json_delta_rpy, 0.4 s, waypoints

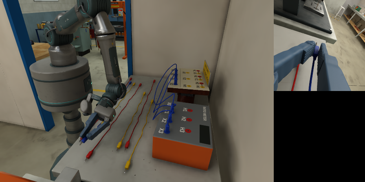R 282 -515 68, -43 -81 -39, -90 40 16, 11. Base. Camera 502 -1032 532, -2 89 -46, 100 1 -2

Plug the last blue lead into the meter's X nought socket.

{"arm": {"position": {"x": 69.4, "y": 41.0, "z": 30.0}, "rotation": {"roll": 8.6, "pitch": -6.6, "yaw": -22.6}, "grip": 0.00}, "base": {"forward": 0.1, "left": -0.3, "turn_left": 0.0}}
